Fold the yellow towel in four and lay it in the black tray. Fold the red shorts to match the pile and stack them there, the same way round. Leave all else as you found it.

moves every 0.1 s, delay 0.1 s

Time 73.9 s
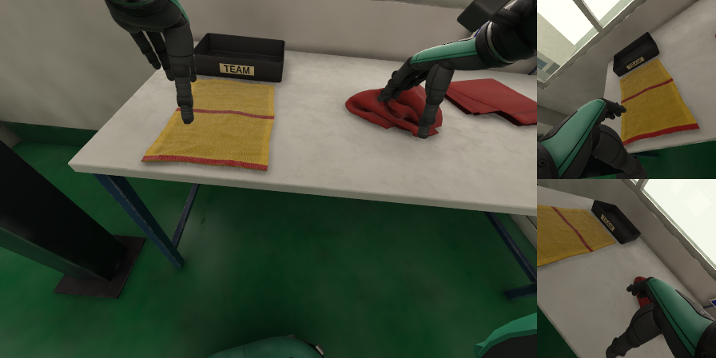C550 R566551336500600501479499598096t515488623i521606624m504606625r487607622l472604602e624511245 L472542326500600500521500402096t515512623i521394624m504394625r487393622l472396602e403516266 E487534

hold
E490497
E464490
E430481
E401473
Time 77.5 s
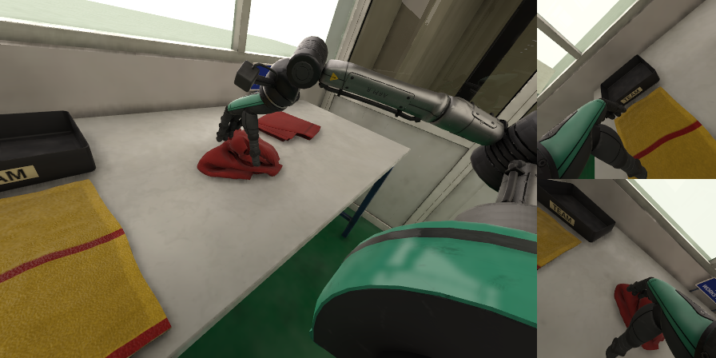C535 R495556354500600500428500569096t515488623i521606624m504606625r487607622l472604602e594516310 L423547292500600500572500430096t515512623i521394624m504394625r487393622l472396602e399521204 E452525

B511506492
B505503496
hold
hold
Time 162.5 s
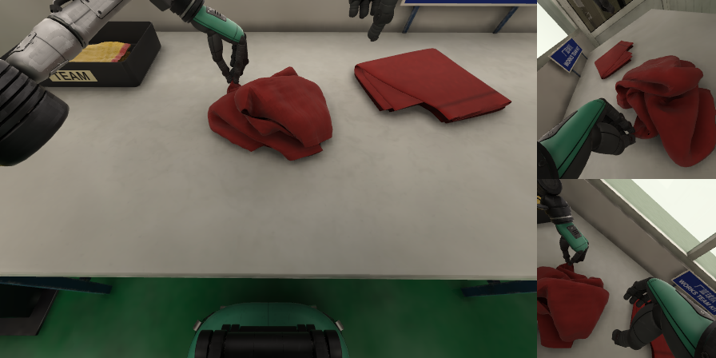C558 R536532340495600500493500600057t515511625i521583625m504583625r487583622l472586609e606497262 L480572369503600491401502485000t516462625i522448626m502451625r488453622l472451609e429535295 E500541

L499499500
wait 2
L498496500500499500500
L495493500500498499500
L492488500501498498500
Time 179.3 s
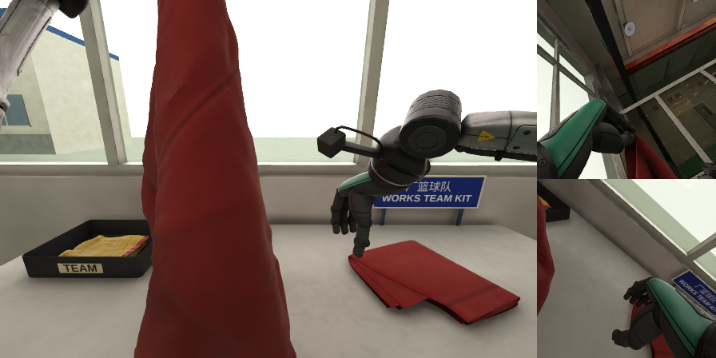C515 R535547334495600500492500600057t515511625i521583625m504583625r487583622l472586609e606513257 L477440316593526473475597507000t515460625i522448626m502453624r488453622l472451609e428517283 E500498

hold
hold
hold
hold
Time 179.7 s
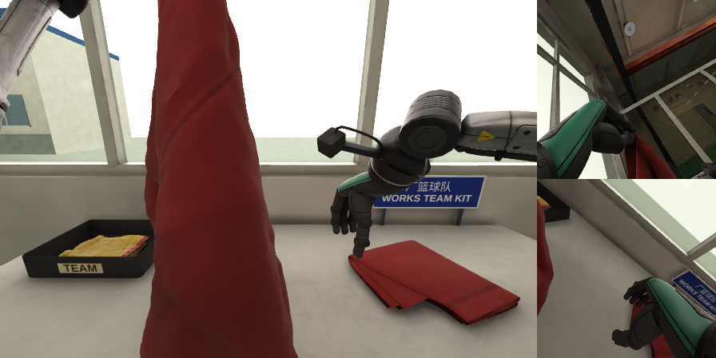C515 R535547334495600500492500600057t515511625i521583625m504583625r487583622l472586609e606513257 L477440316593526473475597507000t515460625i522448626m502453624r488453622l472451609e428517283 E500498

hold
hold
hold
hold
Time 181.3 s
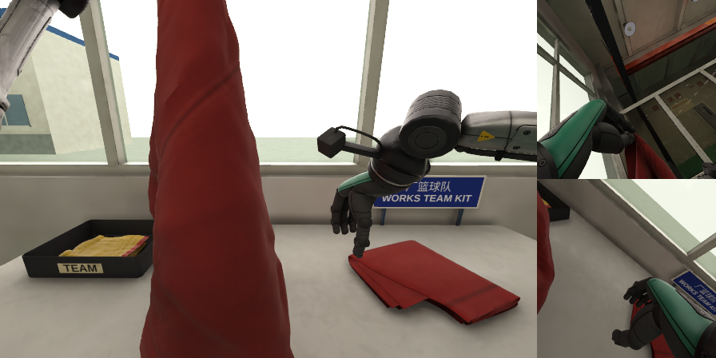C515 R535547334495600500492500600057t515511625i521583625m504583625r487583622l472586609e606513257 L477440316593526473475597507000t515460625i522448626m502453624r488453622l472451609e428517283 E500498

hold
hold
hold
hold
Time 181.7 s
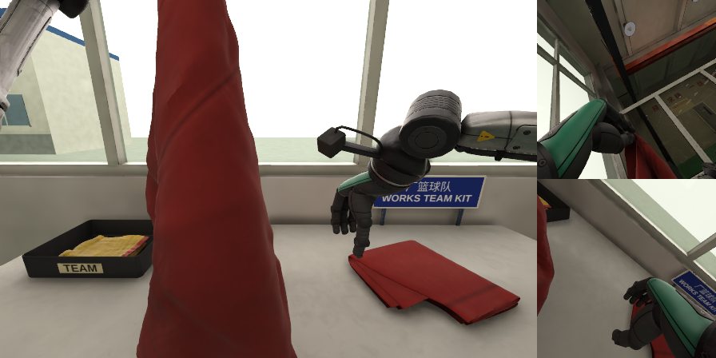C515 R535547334495600500492500600057t515511625i521583625m504583625r487583622l472586609e606513257 L477440316593526473475597507000t515460625i522448626m502453624r488453622l472451609e428517283 E500498

hold
R500498500500499502500t500499500i500501500m500501500r500501500l500501500
R501496501499498505500t500493500i500507500m500507500r500507500l501503500
R502494501498497508500t500492500m500508500r500508500l501504500
R502492502497496510500i500506500
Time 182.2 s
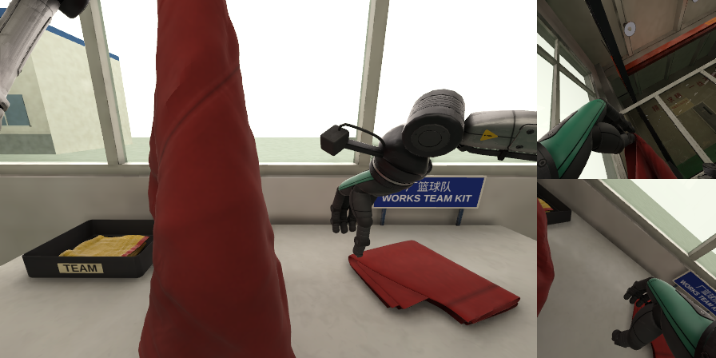C515 R535547334492600499491500600060t515509625i521585625m504585625r487585622l472587609e607513257 L477440316593526473475597507000t515460625i522448626m502453624r488453622l472451609e428517283 E500498

R501491502497495513500l500503499
R501491503497495515500l500503499
R502490503497495515500
R502490503496494515500
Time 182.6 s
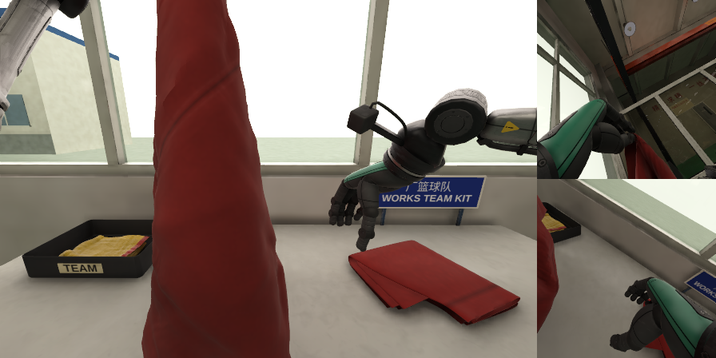C515 R535544335476597494484502599073t515503625i521591625m504591625r487591622l473590609e610518256 L477440316593526473475597507000t515460625i522448626m502453624r488453622l472451609e428517283 E500498

R500491503496494516500
R500492503496494516500
R500492503497494515500
R500492503497494515500e503508500
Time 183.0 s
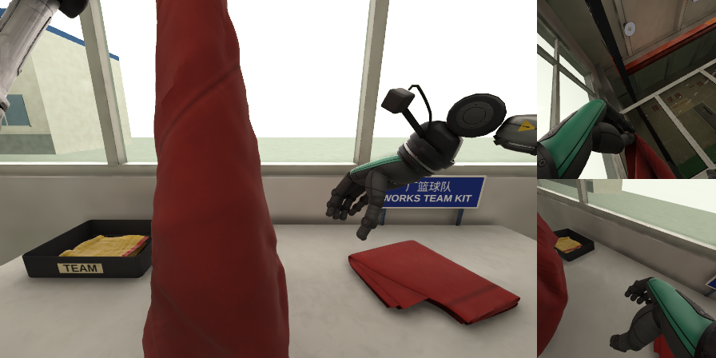C515 R535540336456589486476503597073t515503625i521591625m504591625r487591622l473593608e612523256 L477440316593526473475597507000t515460625i522448626m502453624r488453622l472451609e428517283 E500498

R500493503497494516500
R500493503496495516500
R500493503495495515500
R499493503495494514500
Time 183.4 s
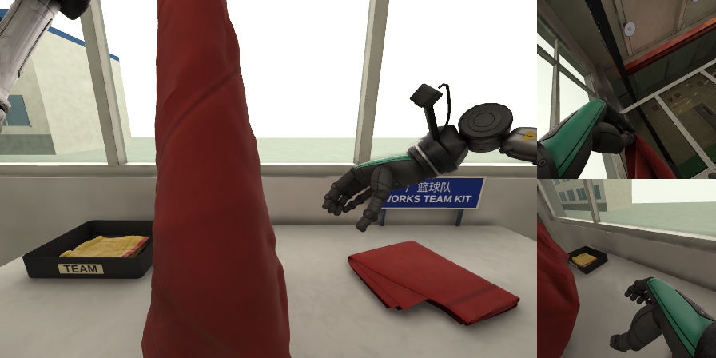C515 R534537338440577478467501594073t515503625i521591625m504591625r487591622l473593608e613527256 L477441317593526473475597507000t515460625i522448626m502453624r488453622l472451609e428517283 E500498

R498494503494493514500
R497495503493493514500
R495495503492493513500
R494496503492493513500
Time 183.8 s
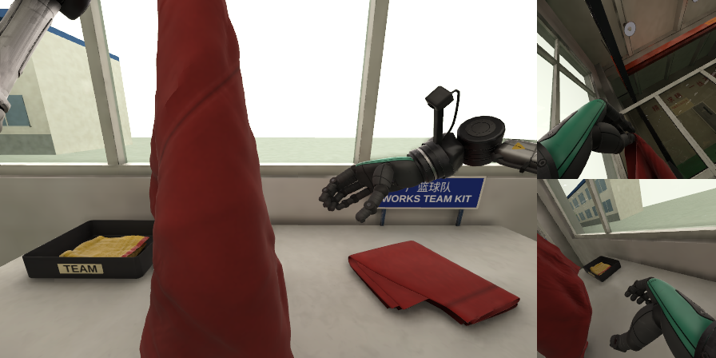C515 R533534338429561466458501591073t515503625i521591625m504591625r487591622l473593608e612531260 L477441317593526473475597507000t515460625i522448626m502453624r488453622l472451609e428517283 E500498

R494495503492493513500
R494496503492493513500
R492496503492493513500
R491497503492493513500
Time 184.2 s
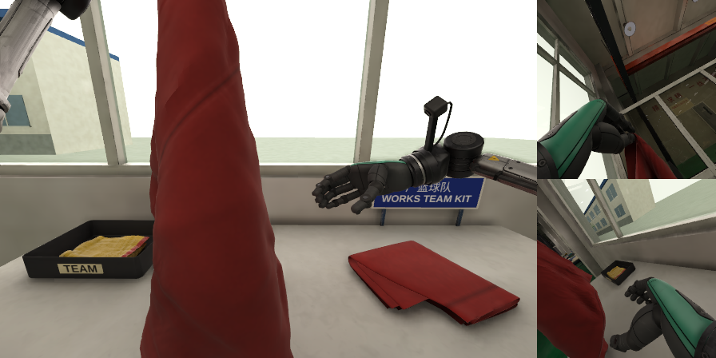C515 R530531339423543453449503586073t515503625i521591625m504591625r487591622l473593608e608535265 L477441317593526473475597507000t515460625i522448626m502453624r488453622l472451609e428517283 E500498

R491497503492493513500e488508512
R491497502492493513500
R491497502493493512500
R491498502494494510500e487516512
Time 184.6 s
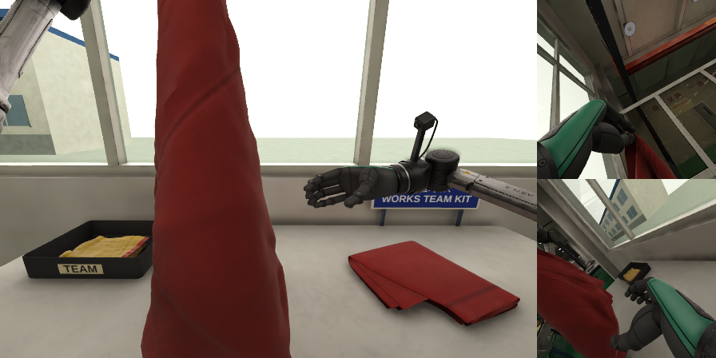C515 R527530340422523441440502580073t515503625i521591625m504591625r487591622l473593608e603538271 L477441317593526473475597507000t515460625i522448626m502453624r488453622l472451609e428517283 E500498

R493499501495496507500
R496500500496497505500
R498498500
L500499498
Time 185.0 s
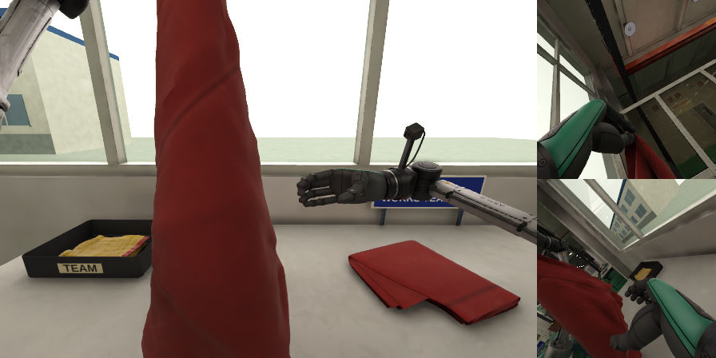C515 R524528341425510435435500576073t515503625i521591625m504591625r487591622l473593608e599543274 L477441316593526473475597507000t515460625i522448626m502453624r488453622l472451609e428517283 E500498

hold
hold
hold
hold
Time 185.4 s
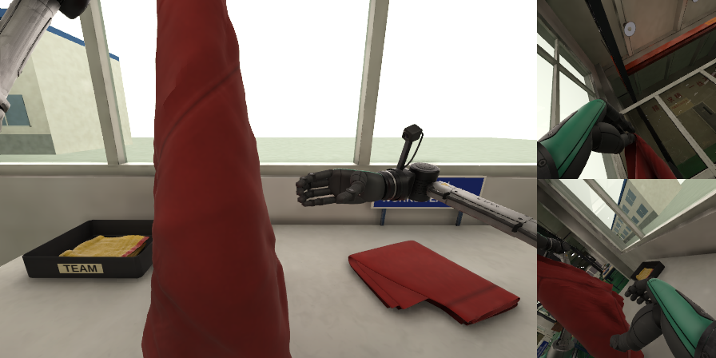C515 R524528341425509434434500575073t515503625i521591625m504591625r487591622l473593608e598543275 L477441316593526473475597507000t515460625i522448626m502453624r488453622l472451609e428517283 E500498

hold
hold
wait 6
R497499501499500501500
R494499503498500501500
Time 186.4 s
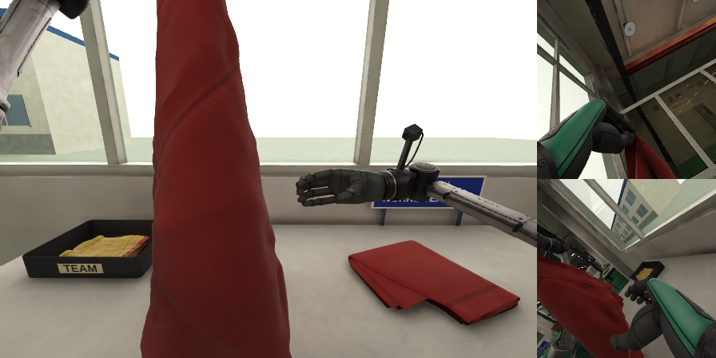C515 R524528341425509435434500575073t515503625i521591625m504591625r487591622l473593608e598543275 L477441316593526473475597507000t515460625i522448626m502453624r488453622l472451609e428517283 E500498

R489500505497499500500
R485500507497499500500
R482500508496499500500
R480500510496499501500
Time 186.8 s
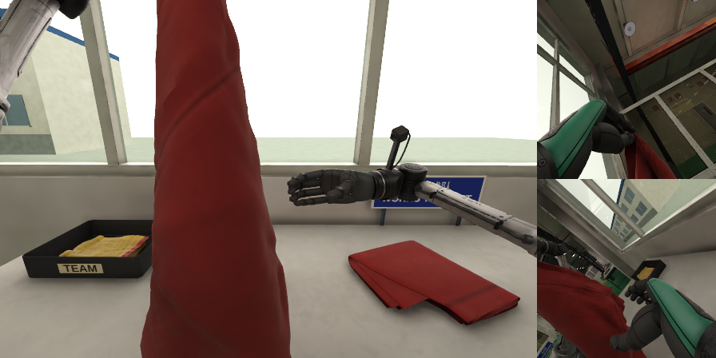C515 R518528344426505433433503574073t515503625i521591625m504591625r487591622l473593608e593543279 L477441316593526473475597507000t515460625i522448626m502453624r488453622l472451609e428517283 E500498

R479500510496499501500
R479500511495500500500
R479500511495500500500
R479500510495499500500
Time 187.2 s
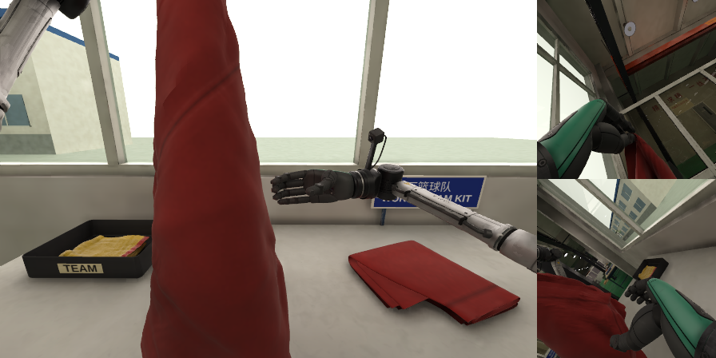C515 R511528348426501432433507574073t515503625i521591625m504591625r487591622l473593608e587543282 L477441316593526473475597507000t515460625i522448626m502453624r488453622l472451609e428517283 E500498

R479500510495499501500
R480500510496499501500
R481500510496500500500
R483499508496500500500
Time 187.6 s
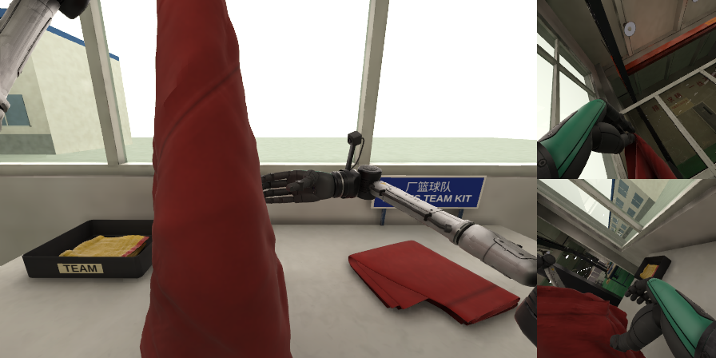C515 R503528352428496431431511572073t515503625i521591625m504591625r487591622l473593608e576543287 L477441316593526473475597507000t515460625i522448626m502453624r488453622l472451609e428517283 E500498

R487499506
R492500504498499501500
R496500502
hold
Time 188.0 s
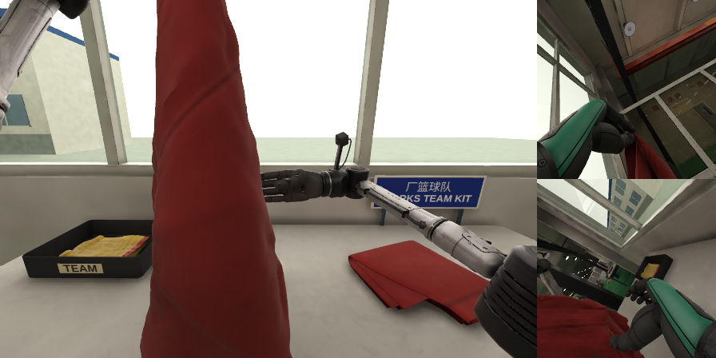C515 R498528355428493431431514571073t515503625i521591625m504591625r487591622l473593608e567542289 L477441316593526473475597507000t515460625i522448626m502453624r488453622l472451609e428517283 E500498

R500499499
hold
hold
L500499499500501500500
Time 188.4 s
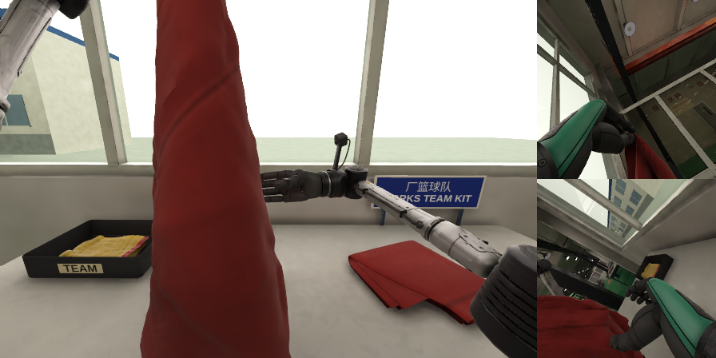C515 R498528355428493431431514571073t515503625i521591625m504591625r487591622l473593608e565542289 L477441316593526473475597507000t515460625i522448626m502453624r488453622l472451609e428517283 E500498

L500499498
L500499497500503499500
L500499497500504499500
L501500497500505499500
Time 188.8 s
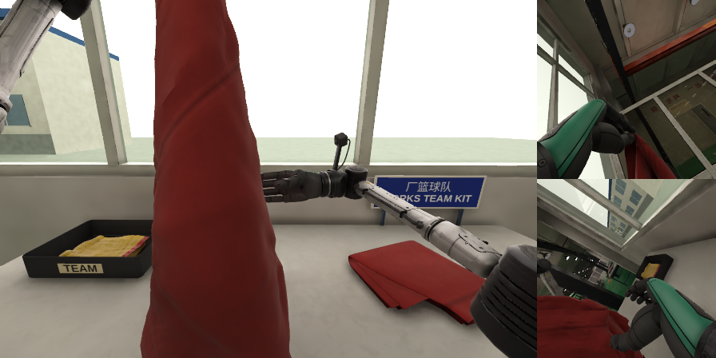C515 R498528355428493431431514571073t515503625i521591625m504591625r487591622l473593608e565542289 L477441316592525471476597508000t515460625i522448626m502453624r488453622l472451609e428517283 E500498

L501500496499505500500
L500500496499506499500
L500499496499506499500
L501500496500506499500
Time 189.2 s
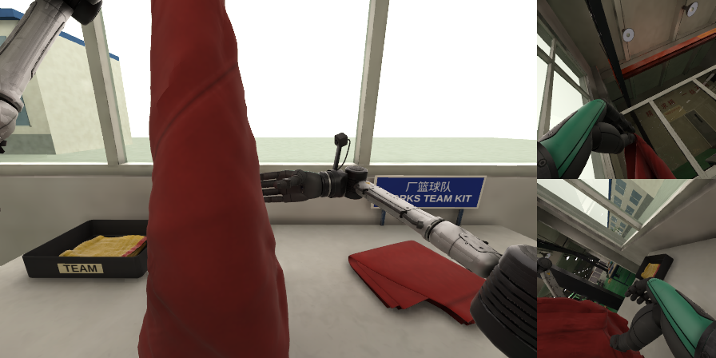C515 R498528355428493431431514571073t515503625i521591625m504591625r487591622l473593608e566542289 L477441314590524464478597509000t515460625i522448626m502453624r488453622l472451609e430516283 E500498

L501500496500506499500
L500500496500506499500
L500499495499506500500
L500499495499506500500
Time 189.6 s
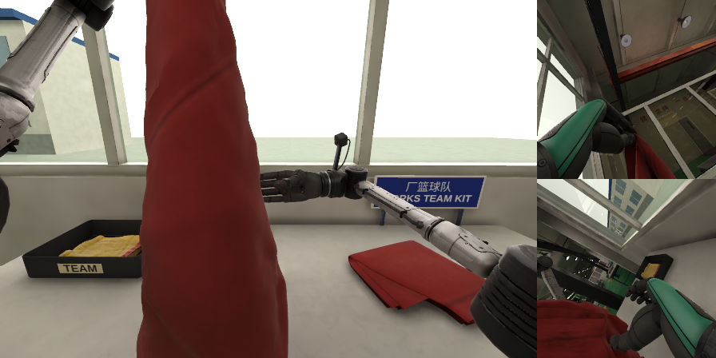C515 R498528355428493431431514571073t515503625i521591625m504591625r487591622l473593608e565542289 L477441313587523456479597510000t515460625i522448626m502453624r488453622l472451609e433515283 E500498

L501499496499505499500
L501500496500505499500
L501500496500506499500
L500500496500506499500
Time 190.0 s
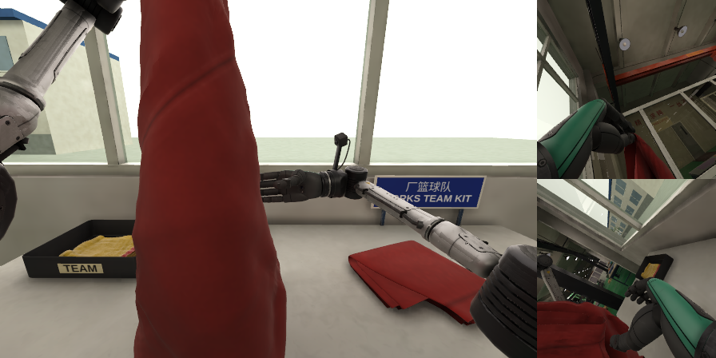C515 R498528355428493431431514571073t515503625i521591625m504591625r487591622l473593608e565542289 L477441311584522450481598511000t515460625i522448626m502453624r488453622l472451609e435513283 E500498

L501499496499506499500
L501499496499506499500
L501500496499506499500
L500500496500506499500
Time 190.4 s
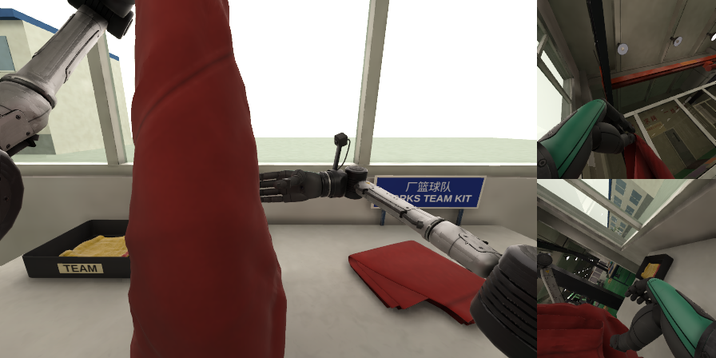C515 R498528355428493431431514571073t515503625i521591625m504591625r487591622l473593608e565542289 L477441310579520442483598511000t515460625i522448626m502453624r488453622l472451609e438511282 E500498

L500500496500506500500
L501499495500505500500
L501500495499505499500
L500500496499506499500
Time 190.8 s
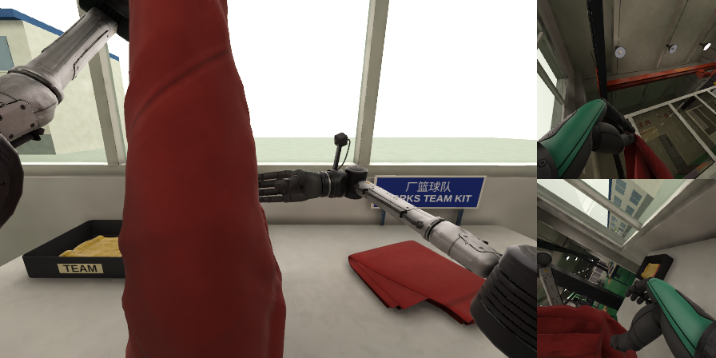C515 R498528355428493431431514571073t515503625i521591625m504591625r487591622l473593608e565542289 L477442308575520437484598512000t515460625i522448626m502453624r488453622l472451609e441508280 E500498

L500500496499506499500
L501499495500506499500
L501500495500506499500e507488491
L501499495500505499500e506492496
